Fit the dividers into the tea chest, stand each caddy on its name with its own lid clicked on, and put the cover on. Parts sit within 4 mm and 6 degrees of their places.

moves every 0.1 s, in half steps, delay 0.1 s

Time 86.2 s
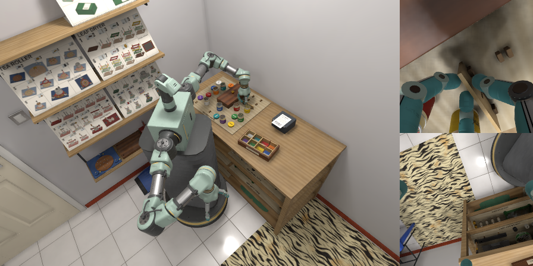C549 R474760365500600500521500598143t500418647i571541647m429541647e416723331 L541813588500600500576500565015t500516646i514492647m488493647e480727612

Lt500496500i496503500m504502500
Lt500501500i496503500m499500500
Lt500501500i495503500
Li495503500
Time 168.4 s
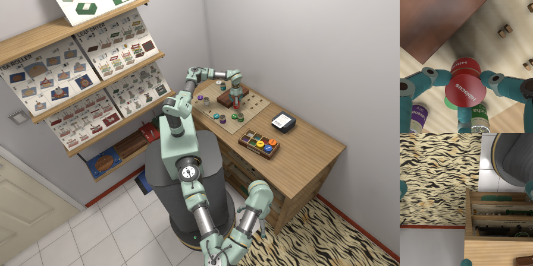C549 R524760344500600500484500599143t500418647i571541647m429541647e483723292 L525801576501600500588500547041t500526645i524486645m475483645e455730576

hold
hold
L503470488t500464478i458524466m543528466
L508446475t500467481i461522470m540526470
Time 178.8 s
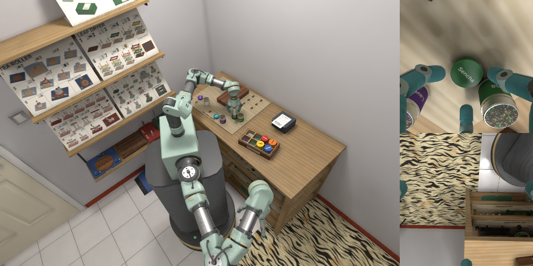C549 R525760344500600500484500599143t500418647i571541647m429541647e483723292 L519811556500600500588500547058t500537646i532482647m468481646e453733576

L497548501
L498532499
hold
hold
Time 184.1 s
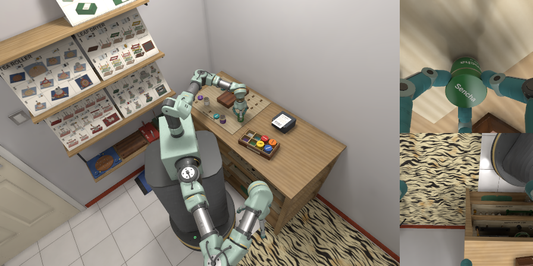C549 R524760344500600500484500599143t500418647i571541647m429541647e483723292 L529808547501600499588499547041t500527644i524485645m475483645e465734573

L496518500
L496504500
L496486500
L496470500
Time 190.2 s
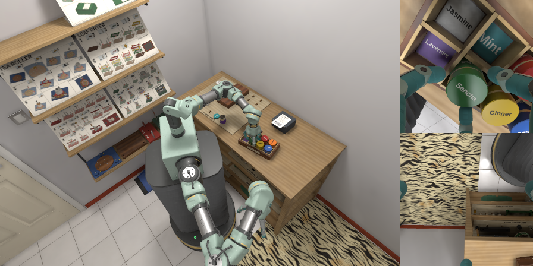C549 R525760344500600500484500599143t500418647i571541647m429541647e483723292 L542807487501600499588499547058t500537646i531482646m468481646e504742546

L497462501
L496432505
L491404511
L478404534
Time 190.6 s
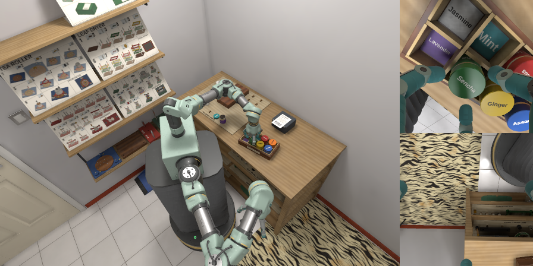C549 R525760344500600500484500599143t500418647i571541647m429541647e483723292 L542801487501600499588499547058t500537647i532482646m468481646e504740547

L453428567
L432458598
L419480620
L413492629
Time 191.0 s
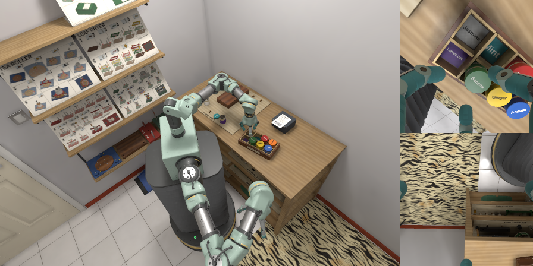C549 R525760344500600500484500599143t500418647i571541647m429541647e483723292 L536791497501600499588499547058t500537647i532482646m468481646e498732554

L411496630
L412498628
L412498628
L412498628
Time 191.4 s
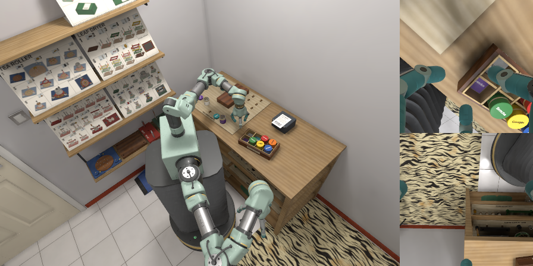C549 R525760344500600500484500599143t500418647i571541647m429541647e483723292 L523790516501600499588499547058t500537647i532482646m468481646e478731568

L411498630501500503500
L411498630
L411498630
L411498630
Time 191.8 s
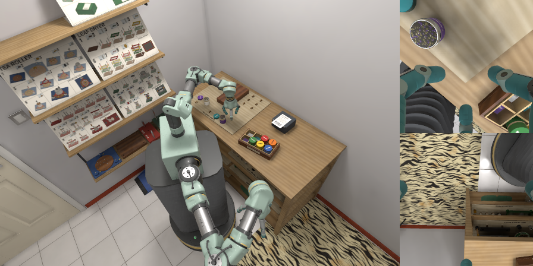C549 R525760344500600500484500599143t500418647i571541647m429541647e483723292 L510790536501600499588500547058t500537647i532482646m468481646e455729576

L412498628
L412496628
L412496628
L411496630
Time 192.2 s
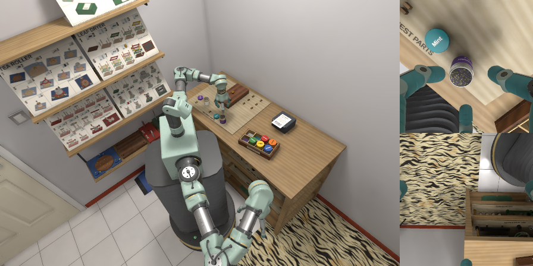C549 R525760344500600500484500599143t500418647i571541647m429541647e483723292 L497790555500600499588500547058t500537647i532482646m468481646e432727578

L411498630e395492483
L412498628e406494482
L412498628e418498480
L412496628502500501500e428498480
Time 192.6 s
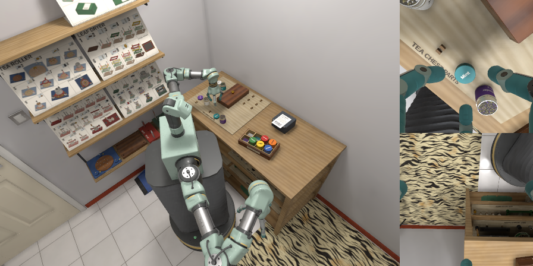C549 R525760344500600500484500599143t500418647i571541647m429541647e483723292 L484790575500600499588500547058t500537647i532482646m468481646e415725575

L410498627
L410498627
L410498627
L411496630
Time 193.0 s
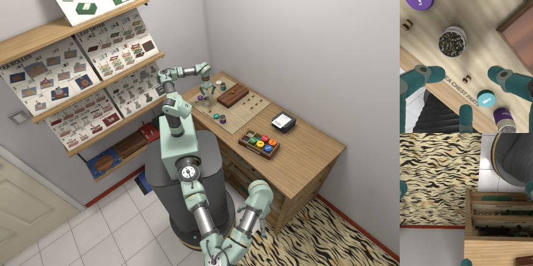C549 R525760345500600500484500599143t500418647i571541647m429541647e483723292 L471790595500600499588500547058t500537647i532482646m468481646e405724572

L412496628
L417506620e500500500
L429522601
L449540574
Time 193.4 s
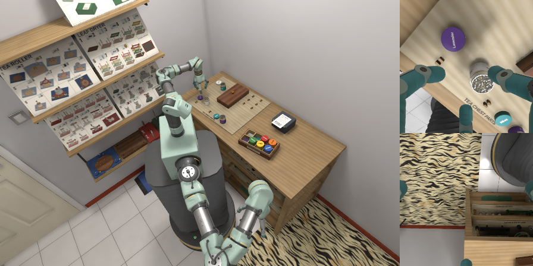C549 R525760345500600500484500599143t500418647i571541647m429541647e483723292 L458791614500600499588500547058t500537647i532482646m468481646e403723571

L468550543
L483546521
L493530506
hold
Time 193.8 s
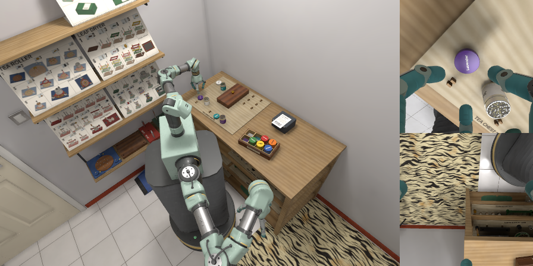C549 R525760345500600500484500599143t500418647i571541647m429541647e483723292 L453798621500600500588500547058t500537647i532482646m468481646e405724572

hold
hold
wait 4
L500496496
hold
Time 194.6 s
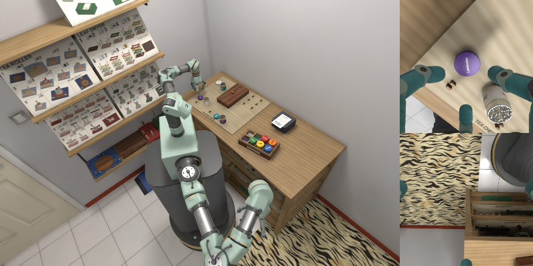C549 R525760345500600500484500599143t500418647i571541647m429541647e483723292 L453799621500600500588500547058t500537647i532482646m468481646e405725572

hold
hold
hold
L496514499
L497532497
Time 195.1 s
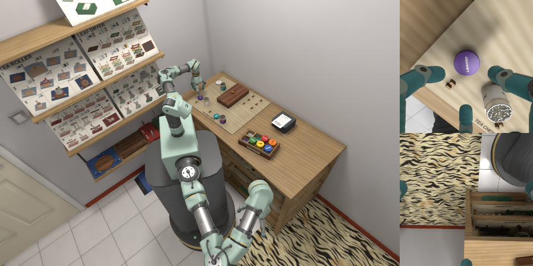C549 R525760345500600500484500599143t500418647i571541647m429541647e483723292 L453799621500600500588500547058t500537647i532482646m468481646e405725572

L497554497
L499568497
L498572499
Re503500499 L498568499e521520506
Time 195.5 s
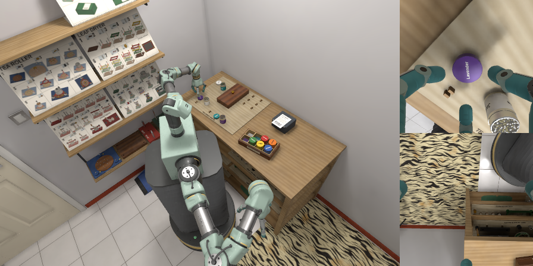C549 R525760345500600500484500599143t500418647i571541647m429541647e483723292 L453808621500600500588500547058t500537647i532482646m468481646e406726573

L498558499
L498548499
L498532499
hold
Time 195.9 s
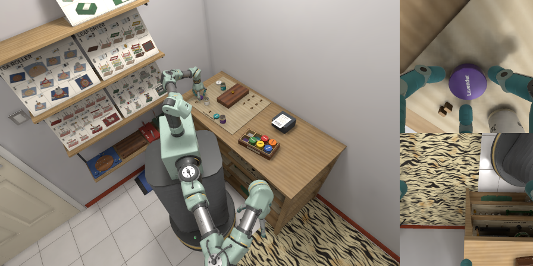C549 R525760345500600500484500599143t500418647i571541647m429541647e483723292 L453817621500600500588500547058t500537647i532482646m468481646e409729574

hold
hold
hold
Lt500496500i497502501m503502501
Lt500495500
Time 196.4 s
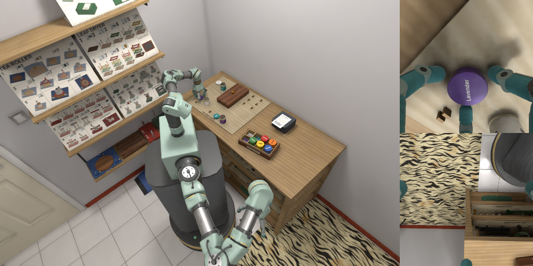C549 R525760345500600500484500599143t500418647i571541647m429541647e483723292 L453819621500600500588500547058t500537647i532482646m468481646e410729574

Lt500495500i496502500m504503500
Lt500495500i495503500m505503500
Lt500495500i495503500m505503500
Lt500495500i496503500m504503500
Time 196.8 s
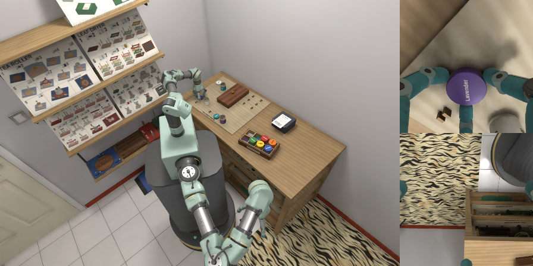C549 R525760345500600500484500599143t500418647i571541647m429541647e483723292 L453819621500600500588500547047t500531647i527484647m472483647e410729574

Lt500498499i498501499m502502499
Lt500489496i486508494m515509494
Lt500478490i473515485m527516485
Lt500471486i466520479m535521478
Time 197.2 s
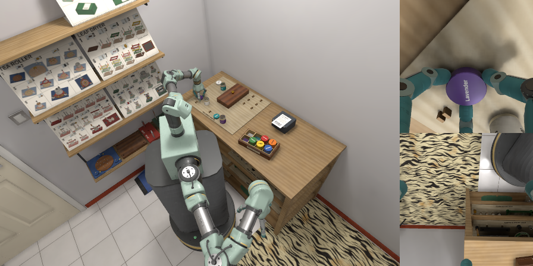C549 R525760345500600500484500599143t500418647i571541647m429541647e483723292 L453819621500600500588500547043t500529647i525485646m474484647e410729574

L499492497i468519480m534520479
L499472497t500473487
L499448497
L500416494m533521480
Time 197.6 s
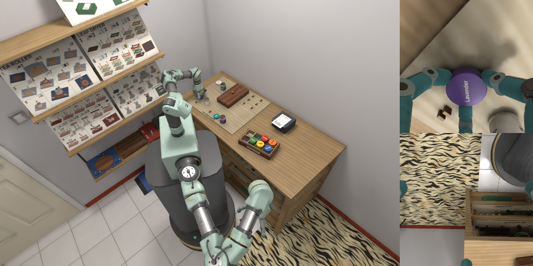C549 R525760345500600500484500599143t500418647i571541647m429541647e483723292 L453817621500600500588500547042t500528646i524486646m475484646e410729574

L507396483
L523402453e464482488
L543424420e468488487
L560452393e477496493
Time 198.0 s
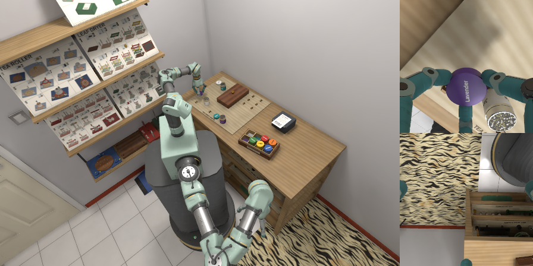C549 R524760345500600500484500599143t500418647i571541647m429541647e483723292 L454804618500600500588500547042t500528646i524486646m475484646e405726572

L569474377
L574486370500498500500
L575492367
L576494365
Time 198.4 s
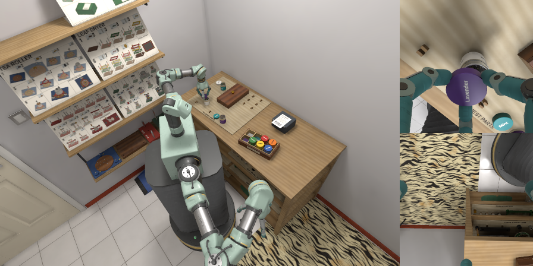C549 R525760345500600500484500599143t500418647i571541647m429541647e483723293 L465799600500600501588500547042t500528646i524486646m475484646e402725571

L574496364e539506516
L574496364i468517481m532522480e552510516
L574496364e564510517
L574496366e578508521
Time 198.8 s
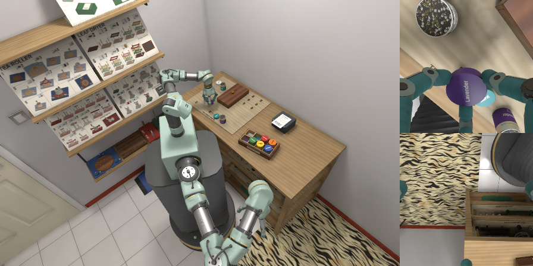C549 R525760344500600500484500599143t500418647i571541647m429541647e483723292 L477799580500600501588500547042t500528646i524486646m474485646e407726573

L574496366e591506521
L572496369
L569494377
L557494396
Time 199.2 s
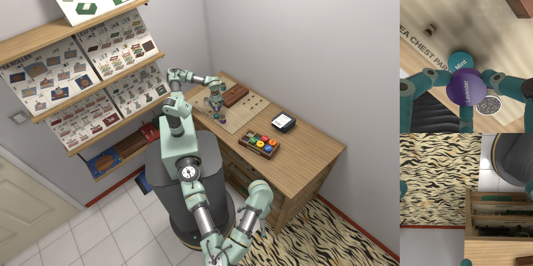C549 R525760344500600500484500599143t500418647i571541647m429541647e483723293 L489799560500600501588500547042t500528646i524486646m474485646e420727576

L543496420
L525498450
hold
L503498488
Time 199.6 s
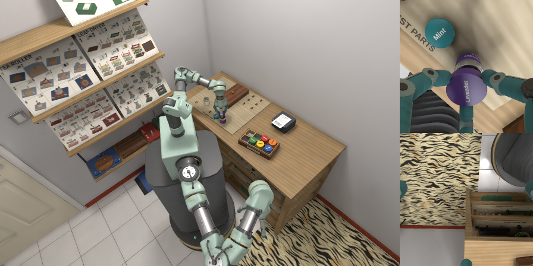C549 R525760344500600500484500599143t500418647i571541647m429541647e483723292 L495799548500600500588500547042t500528646i524486646m474485646e432728578

hold
hold
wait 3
L499498502
hold
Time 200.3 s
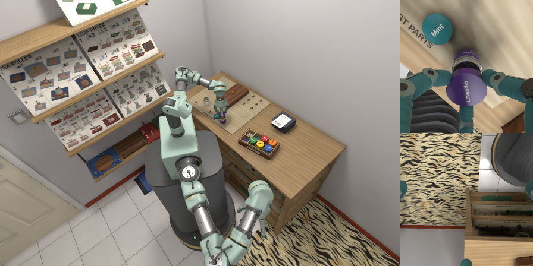C549 R525760344500600500484500599143t500418647i571541647m429541647e483723292 L496799547500600500588500547042t500528646i524486646m474485646e434728578

hold
Li469519481m533521479
hold
hold
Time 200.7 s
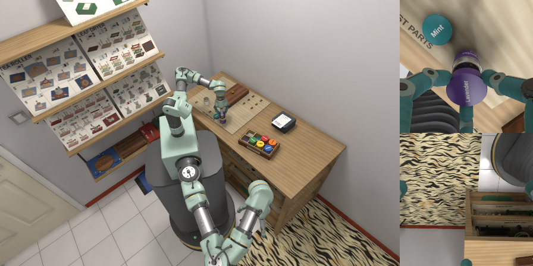C549 R525760344500600500484500599143t500418647i571541647m429541647e483723292 L496799547500600500588500547042t500528646i524486646m474485646e434728578

L497510501
L497522503501502498500
L497530503
L497530501
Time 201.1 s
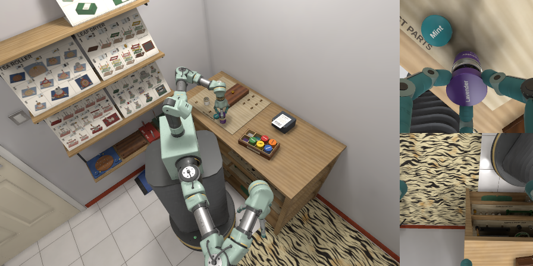C549 R525760344500600500484500599143t500418647i571541647m429541647e483723292 L496801547500600500588500547042t500528646i524486646m474485646e434728578

L498526499
L498522499
hold
hold
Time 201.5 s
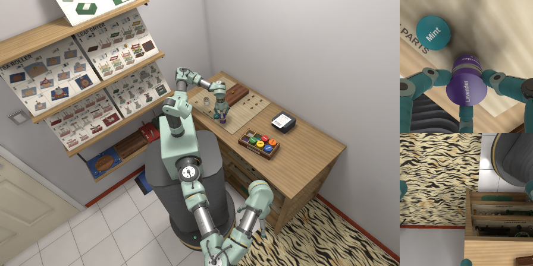C549 R525760344500600500484500599143t500418647i571541647m429541647e483723292 L496805547501600500588499547042t500528646i524486646m474485646e434729578

hold
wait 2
L498508499t500463478i459524467m543526465
L498518499t500461475i457526463m545527461
L498526499t500460475i456526463m546528460
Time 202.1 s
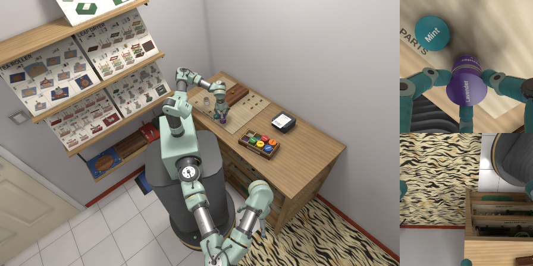C549 R525760344500600500484500599143t500418647i571541647m429541647e483723292 L496806547501600500588499547041t500528646i524486646m474485646e434729578

L498528499
L497530501t500462476
L497534501m544530461
L497532501i455526462m545528462
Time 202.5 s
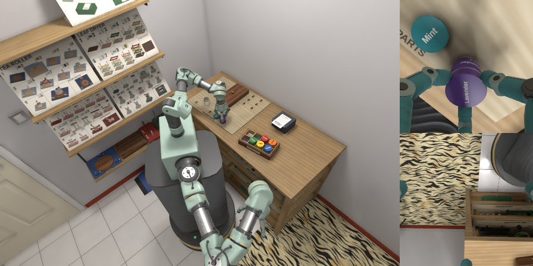C549 R524760344500600500484500599143t500418647i571541647m429541647e483723292 L496808547501600501588498547041t500527645i524486645m475483645e435729578

hold
L497516503
L495502502
L495484502
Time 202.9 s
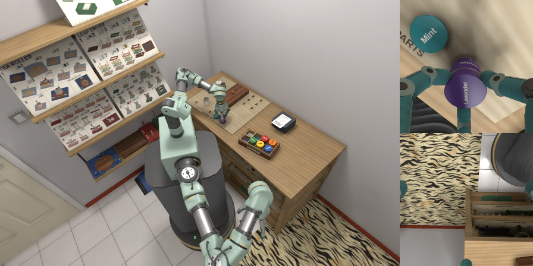C549 R524760344500600500484500599143t500418647i571541647m429541647e483723293 L496808547502600501588498547041t500527645i525487645m476482645e435730578

L496470500
L496456500
L496450499
L496460499
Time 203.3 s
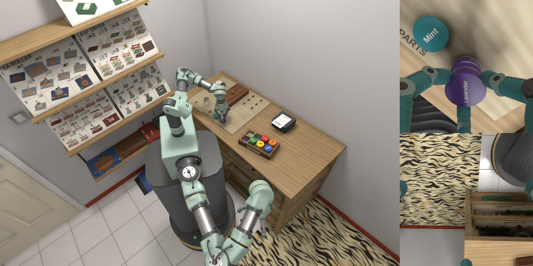C549 R525760345500600500484500599143t500418647i571541647m429541647e483723292 L496806548500600500588499547041t500527645i525487645m477482645e435729578

hold
hold
hold
hold
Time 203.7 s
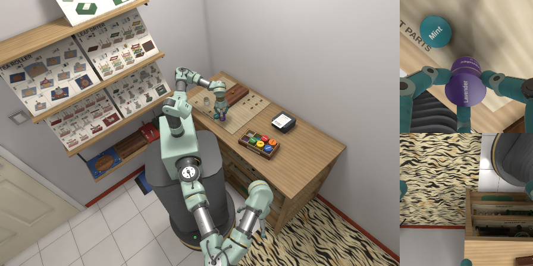C549 R525760344500600500484500599143t500418647i571541647m429541647e483723292 L496801547501600500588499547041t500527645i525487646m477482645e433728578

hold
L510494480t500464478i456524464m542529465
L525488460t500467482i458522469m539527470
L547482433t500469484i461521473m537526474e587500498
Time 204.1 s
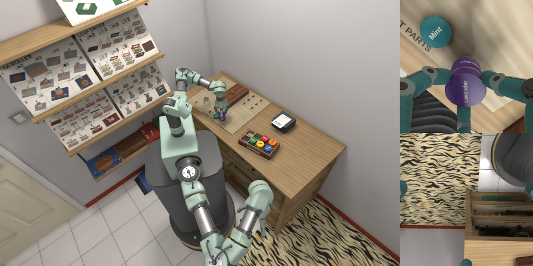C549 R525760344500600500484500599143t500418647i571541647m429541647e483723292 L496801547501600500588499547041t500527645i525487645m476482645e434728578

L562478411t500471485i463520475m535524476e614496494
L573474394499500502500t500472486i465520477m534523477
L577474384t500473487i466519478m534522478
L578472381i466519479m533522479
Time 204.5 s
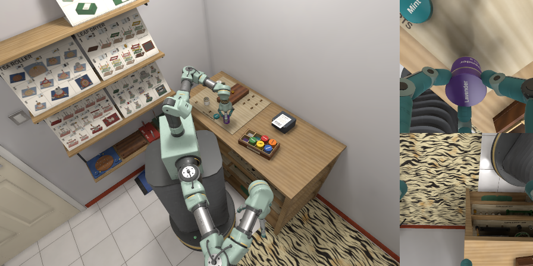C549 R525760344500600500484500599143t500418647i571541647m429541647e483723292 L504798536501600500588499547041t500527645i525486646m475483646e448728577

L578472381t500474488i467518480
L579472379498500499500m532521480
L578472381i468518480
L578472382i468518481
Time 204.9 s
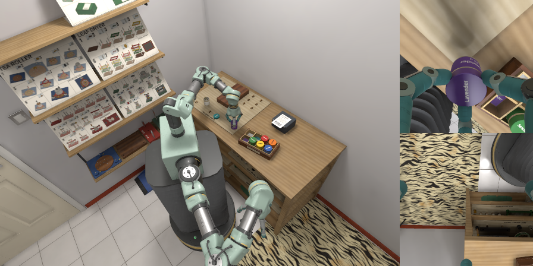C549 R525760344500600500484500599143t500418647i571541647m429541647e483723292 L517795518500600500588500547041t500528645i525487646m475483646e471728571

L572474391m532520481
L561478408t500474488
L546482430
L528488457
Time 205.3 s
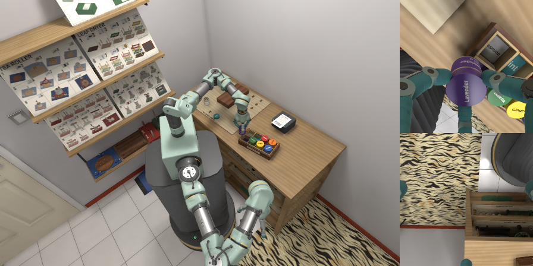C549 R525760344500600500484500599143t500418647i571541647m429541647e483723292 L528791501500600500588500547041t500528646i525487646m475483646e491727560

L513492479
hold
hold
hold
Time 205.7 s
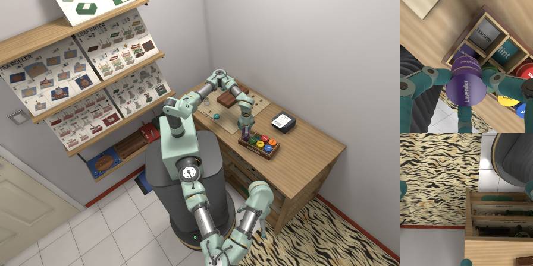C549 R525760344500600500484500599143t500418647i571541647m429541647e483723292 L532790495500600500588500547041t500528646i525487646m475483646e496727556

hold
L499516502
L499534504501500498500
L499550504e500522500
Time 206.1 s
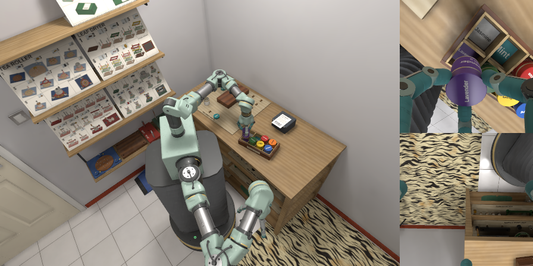C549 R525760344500600500484500599143t500418647i571541647m429541647e483723292 L532791495500600500588500547041t500528646i525487646m475483646e496727556

L497558503
L497558503
L497558501i469518481m532519481
L497552501
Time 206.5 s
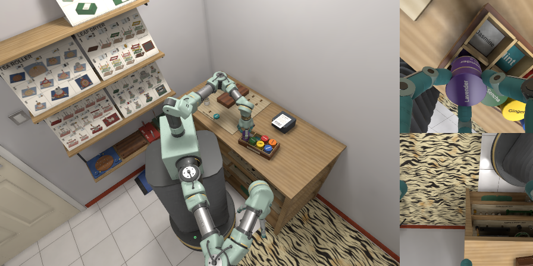C549 R525760344500600500484500599143t500418647i571541647m429541647e483723292 L532799496500600500588500547041t500528646i525487646m476483646e496731556

L497546501
L497530501
L497516501
hold
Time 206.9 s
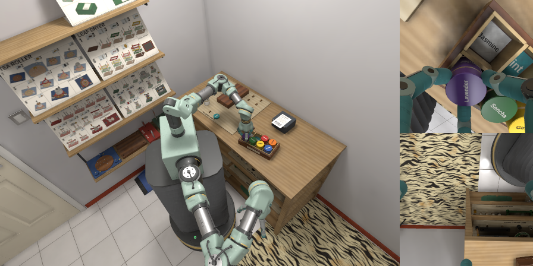C549 R525760344500600500484500599143t500418647i571541647m429541647e483723292 L532806496500600500588500547041t500528645i525487646m476483646e496736555

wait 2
Lt500486495i483510493m517511493
Lt500499500i499500500m501500500
Lt500501500i501499500m499499500
Lt500503500i501499500m498499500
L497500501t500503500i502499500m497499500
Lt500505500i504497500m495499500
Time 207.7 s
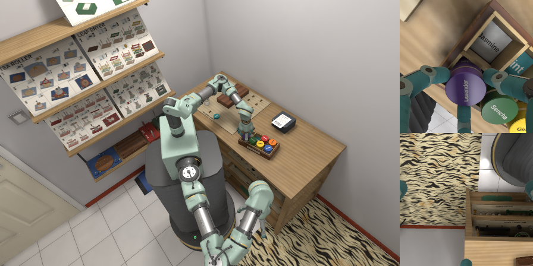C549 R525760344500600500484500599143t500418647i571541647m429541647e483723292 L532807496501600500588499547047t500531646i528486646m474481646e496736555

Lt500505500i504496500m495499500
Lm496500500
Lm498501500
hold
L497484501
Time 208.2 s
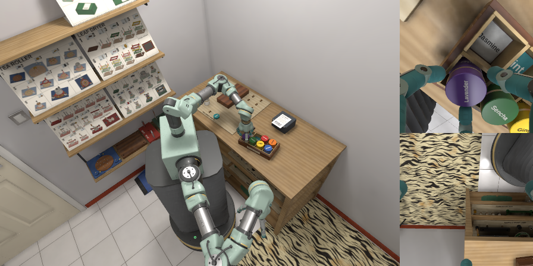C549 R525760344500600500484500599143t500418647i571541647m429541647e483723292 L532807496501600500588499547057t500536646i532482646m468481646e496736555

L497460501
L496430505
L490404513
L472406536500498500500
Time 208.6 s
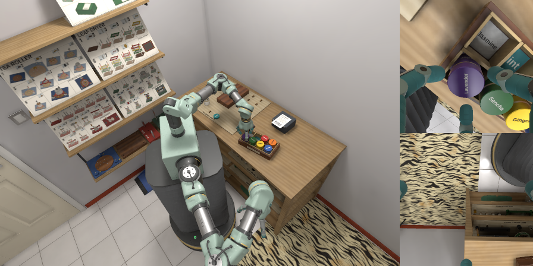C549 R525760344500600500484500599143t500418647i571541647m429541647e483723292 L532801496501600500588499547058t500536646i532482646m468481646e496734556

L448430570
L425460599500496500500
L413482620500496500500
L407492629499496502500
